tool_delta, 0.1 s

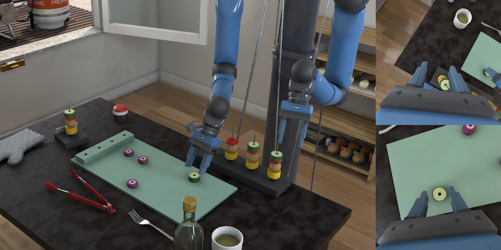R 49 933 1390, -32 89 -33, -71 0 70, 53. L 340 774 1308, -16 88 -44, -94 0 34, 53. Base. Camera 993, 1 48 88, 100 -2 0

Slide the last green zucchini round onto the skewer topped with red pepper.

R489500521500500500498 L500500500 B500500500
